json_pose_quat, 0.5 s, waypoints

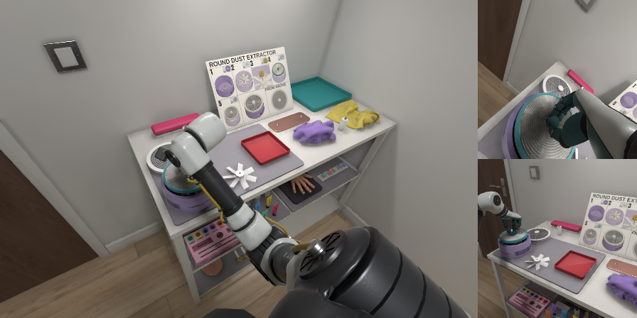R 498 -317 923, 0 0 -100, 99 -15 0, 15, tips 15 33 124, 24 64 125, 7 63 125, -10 41 57, -22 40 52. Base. Head -47 42. Camera 75 -65 1425, 47 -54 -69, -73 -68 4
{"arm": {"position": [0.498, -0.317, 0.923], "rotation": [0.000, -0.758, -0.652, 0.002], "gripper": 0.015, "thumb": [0.015, 0.033, 0.124], "index": [0.024, 0.064, 0.125], "middle": [0.007, 0.063, 0.125], "ring": [-0.010, 0.041, 0.057], "little": [-0.022, 0.040, 0.052]}, "base": [0.000, 0.000, 0.000], "head": [-0.817, 0.728]}

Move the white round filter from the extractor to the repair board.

{"arm": {"position": [0.517, -0.353, 0.925], "rotation": [0.001, -0.761, -0.649, 0.003], "gripper": 0.001, "thumb": [0.017, 0.052, 0.117], "index": [0.022, 0.054, 0.122], "middle": [0.006, 0.053, 0.121], "ring": [-0.011, 0.043, 0.056], "little": [-0.021, 0.041, 0.051]}, "head": [-0.814, 0.728]}
